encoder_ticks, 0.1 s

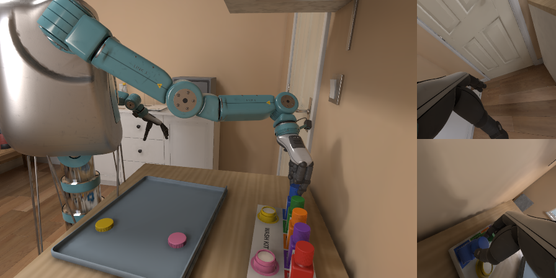R joints 56 10 8 39 -37 -92 91, 557 -460 119, 0 -1 -100, -25 -97 1, 15, tips 16 24 125, 16 65 126, 7 45 62. L joints -25 52 -4 117 21 -44 35, 336 368 43, 0 0 -100, -100 0 0, 96, tips 15 12 123, 21 -106 124, 4 -106 125. Torso joints 382. Base. Camera 111 -915 419, 37 89 -28, 93 -38 2
2681,2157,2136,2489,1622,1002,3089,15,16,24,125,16,65,126,7,45,62,1768,2635,1999,3382,2286,1543,2446,96,15,12,123,21,-106,124,4,-106,125,382,0,0,2048

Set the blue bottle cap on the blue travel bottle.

2636,2158,2130,2570,1638,1007,3019,16,16,24,124,16,65,126,7,45,62,1768,2636,1999,3382,2286,1543,2446,96,15,12,123,21,-106,124,4,-106,125,382,0,0,2048
